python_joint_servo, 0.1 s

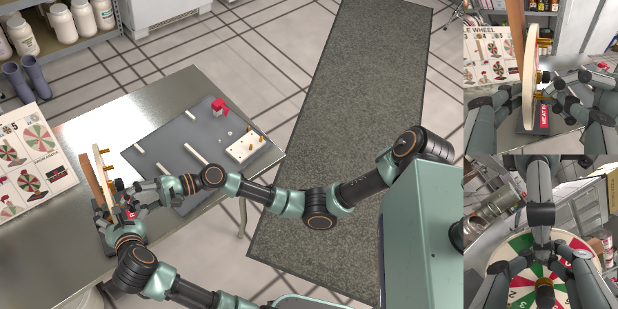R joints 23 -5 82 67 -36 -39, 729 -71 253, 82 56 3, 24 -40 88, 0, tips 0 -9 145, 12 10 147, -12 -3 142. L joints 46 -14 65 35 -68 41, 737 -52 261, 50 -73 -47, -82 -57 0, 52, tips 0 35 145, 12 -34 147, -12 -34 147. Torso joints 762. Base. Camera 438 333 1127, 6 -58 -81, -98 -20 8
right.servo_j([0.395, -0.089, 1.435, 1.161, -0.625, -0.676])
right.gripper.move(0.000)
right.move_thumb(0.000, -0.009, 0.145)
right.move_index(0.012, 0.010, 0.147)
right.move_middle(-0.012, -0.003, 0.142)
left.servo_j([0.802, -0.251, 1.134, 0.611, -1.192, 0.715])
left.gripper.move(0.052)
left.move_thumb(0.000, 0.035, 0.145)
left.move_index(0.012, -0.034, 0.147)
left.move_middle(-0.012, -0.034, 0.147)
torso.move(0.762)
base.move(0.000, 0.000, 0.000)

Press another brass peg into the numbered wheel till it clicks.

right.servo_j([0.396, -0.089, 1.434, 1.161, -0.625, -0.675])
right.move_thumb(0.000, 0.015, 0.131)
right.move_index(0.012, -0.019, 0.130)
right.move_middle(-0.012, -0.014, 0.135)
left.servo_j([0.807, -0.248, 1.125, 0.614, -1.189, 0.712])
left.gripper.move(0.043)
left.move_thumb(0.000, 0.030, 0.145)
left.move_index(0.012, -0.029, 0.147)
left.move_middle(-0.012, -0.029, 0.147)
